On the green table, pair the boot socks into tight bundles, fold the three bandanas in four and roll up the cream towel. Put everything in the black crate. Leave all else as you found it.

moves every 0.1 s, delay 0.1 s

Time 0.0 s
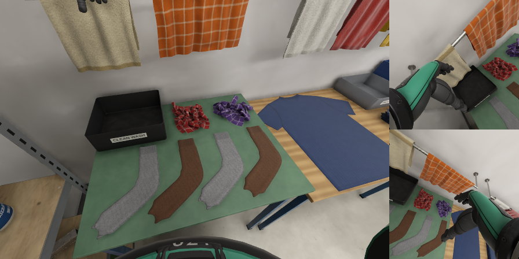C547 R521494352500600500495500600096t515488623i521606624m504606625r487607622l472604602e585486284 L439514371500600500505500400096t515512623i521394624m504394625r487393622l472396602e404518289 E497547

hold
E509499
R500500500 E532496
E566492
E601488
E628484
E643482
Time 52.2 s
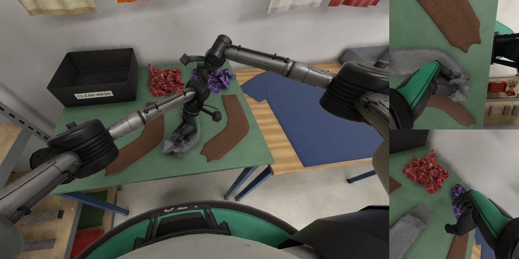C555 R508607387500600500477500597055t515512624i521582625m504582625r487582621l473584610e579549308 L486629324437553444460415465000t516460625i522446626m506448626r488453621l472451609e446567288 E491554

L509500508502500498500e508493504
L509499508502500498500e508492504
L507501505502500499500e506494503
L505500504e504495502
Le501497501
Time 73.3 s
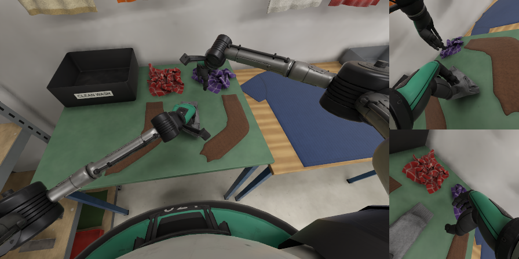C555 R508607386500600500477500597055t515512624i521582625m504582625r487582621l473584610e579549308 L497621342507598521471522407006t514466625i521447626m504444626r488452622l472451609e415586259 E491554

L501499512487490503500
L501499513487490503500
L501499513487490502500
L501499513486490502500
L500500513486491502500
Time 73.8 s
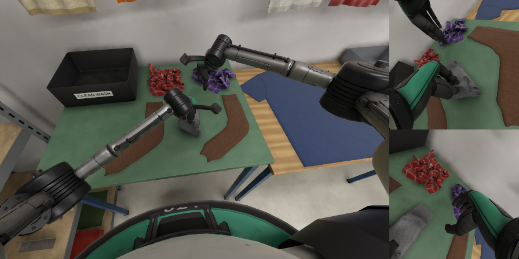C555 R508607386501600500477500597055t515512624i521582625m504582625r487582621l473584610e579549308 L497621348500600498488498401005t514466625i521447626m504444626r488453622l472451609e427584270 E491554

L500502514486491502500
L499505514485492501500
L499507514485492500500
L499509513486492499500e521482519
L499511513487493499500e518479518
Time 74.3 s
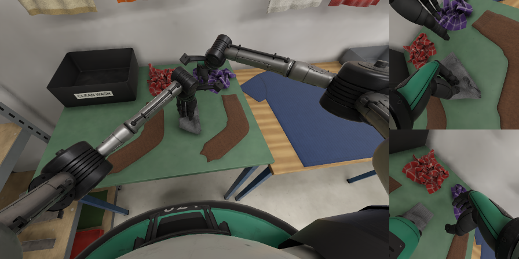C555 R508607386500600500477500597055t515512624i521582625m504582625r487582621l473584610e579549308 L497623354501596471503471404005t514466625i521447626m504445626r488453622l472451609e440578279 E491554

L498512511490494500500e515481515
L499510508493495500500e512485511
L499508505496497500500e507490507
L499505503498498499500e503494504
Le500498502
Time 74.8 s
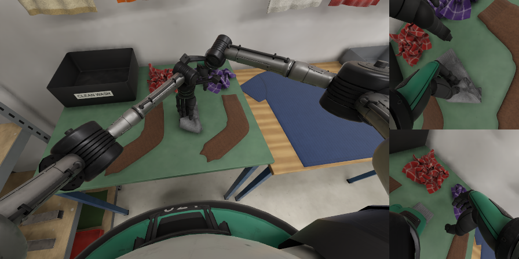C555 R508607386500600500477500597055t515512624i521582625m504582625r487582621l473584610e579549308 L497629358504590458510457410005t514466625i521447626m504445626r488453622l472451609e447569286 E491554

hold
hold
hold
L500499500502500501500
L500498499504501501500t501498500i500500499m500498500r499497500l499497501e492501499
L500498499504501501500t501505500i500491500m500491500r499489501l498487501
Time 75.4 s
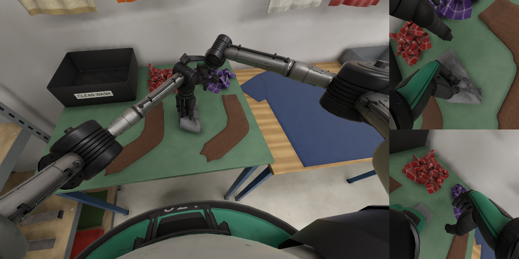C555 R508607386500600500477500597055t515512624i521582625m504582625r487582621l473584610e579549308 L497629358505591458511458410005t514466625i521447626m504445626r488453622l472451609e447569286 E491554

L499498499504500500500t501511499i500484500m500486499r499479500l499480501e490500500
L500499499503500500500t501512499i500481500m500486500r499477501l501480500e492501500
L500498500504500500500i500488499r501486499l502488499
L500498500504500500500i500495499r501494499l502493499
L500498499504500500500
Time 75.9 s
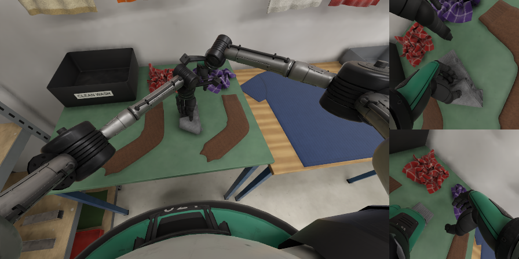C555 R508607386500600500477500597055t515512624i521582625m504582625r487582621l473584610e579549308 L497628358504594465511465407034t515477624i521428626m504429625r486429622l472429610e442570286 E491554

L500499499503500501500
L500499499503500501500
hold
hold
hold
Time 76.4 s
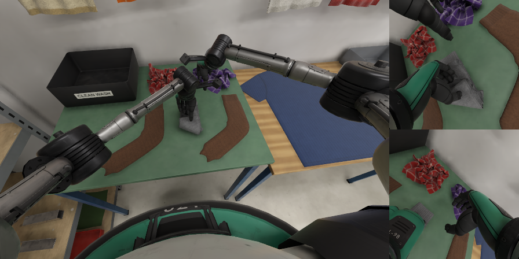C555 R508607387500600500477500597055t515512624i521582625m504582625r487582621l473584610e579549308 L497628358503595470511470405036t515479624i521428625m504428626r487428621l473425609e440571285 E491554

L500495499503501500500
L500490498507502501500
L499485497510503501500
L497481495512505501500
L492477491513509500500
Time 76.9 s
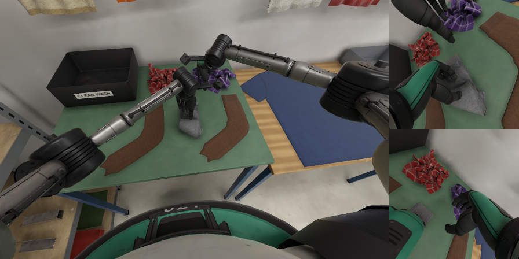C555 R508607386500600500477500597055t515512624i521582625m504582625r487582621l473584610e579549308 L496623357501598480508480402036t515479624i521428625m504428626r487428621l473425609e437572284 E491554

L485476487512512500500
L476478484510514499500
L471480482508514499500
L467483481505514499500e453493479
L466485481502513500500
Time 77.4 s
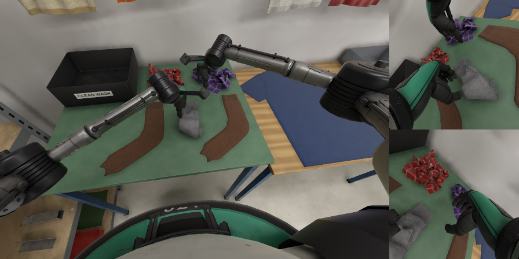C555 R508607386500600500477500597055t515512624i521582625m504582625r487582621l473584610e580549308 L486612351500600499487499401036t515479624i521428625m504428626r487428621l473425609e417574276 E491554

L464486481501512500500
L464487481500511500500
L464488481499510500500
L464489481499510500500
L464491481499509500500
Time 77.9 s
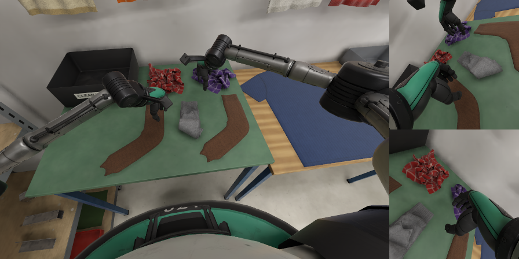C555 R508607386500600500477500597055t515512624i521582625m504582625r487582621l473584610e579549308 L469606341500600501467501405036t515479624i521428625m504428626r487428621l473425609e397568264 E491554

L464493481499508500500
L467495483499506500500
L471497485499504500500
L478498488499503500500
L484499491
